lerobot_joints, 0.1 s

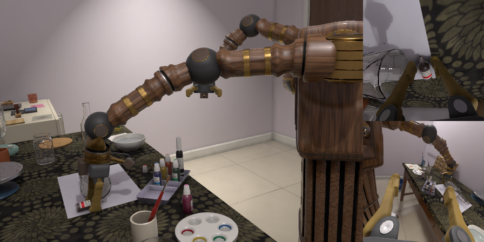R joints 116 23 18 86 51 -81 36, 463 -93 224, -25 97 -7, 97 25 5, 100. L joints 94 -1 -46 47 -119 51 7, 639 403 21, 20 4 -98, -71 70 -12, 34. Torso joints 338. Camera 148 1036 418, 33 -91 -25, -94 -33 -6
{"right_j1.pos": 116.2, "right_j2.pos": 23.3, "right_j3.pos": 17.7, "right_j4.pos": 86.4, "right_j5.pos": 50.7, "right_j6.pos": -80.8, "right_j7.pos": 35.7, "right_grip.pos": 100, "left_j1.pos": 93.6, "left_j2.pos": -0.8, "left_j3.pos": -46.3, "left_j4.pos": 46.6, "left_j5.pos": -118.5, "left_j6.pos": 51.2, "left_j7.pos": 6.5, "left_grip.pos": 34, "t1.pos": 338.2}

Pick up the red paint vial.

{"right_j1.pos": 116.2, "right_j2.pos": 23.3, "right_j3.pos": 17.7, "right_j4.pos": 86.4, "right_j5.pos": 50.7, "right_j6.pos": -80.8, "right_j7.pos": 35.7, "right_grip.pos": 100, "left_j1.pos": 93.4, "left_j2.pos": -0.8, "left_j3.pos": -46.6, "left_j4.pos": 46.2, "left_j5.pos": -118.8, "left_j6.pos": 51.6, "left_j7.pos": 6.9, "left_grip.pos": 18, "t1.pos": 338.2}
